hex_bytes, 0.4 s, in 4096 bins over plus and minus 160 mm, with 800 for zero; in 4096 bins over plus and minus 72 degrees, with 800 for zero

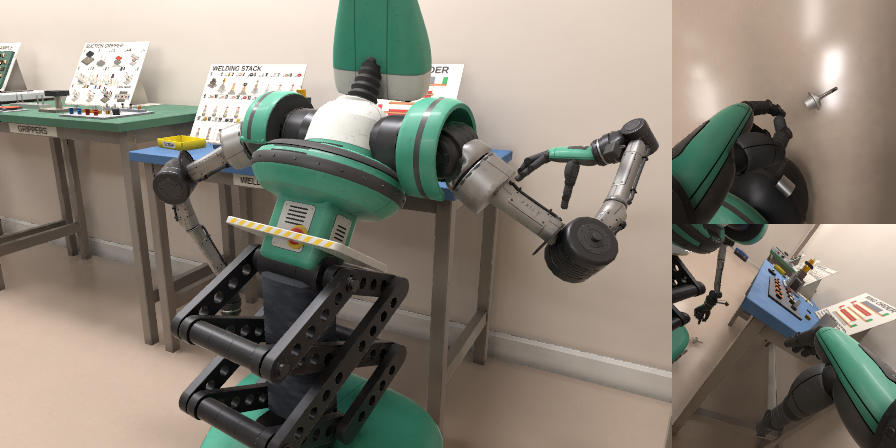R 468 301 1210, -34 90 26, -72 -43 55, 96, tips 15 -12 123, 21 106 124, 4 106 125, -13 107 122, -28 104 102. L -264 828 1400, 64 77 0, 76 -63 18, 0, tips 33 -78 95, 29 -110 121, 5 -40 64, -9 -38 58, -22 -38 54. Base. Camera 1049, 0 30 95, 100 1 0

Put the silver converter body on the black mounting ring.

800800800800800800000800800800800800800800800800800800800800800800A1D68FAD68207B4893FFF8008008008008008008008008008008008008008008007FB800800
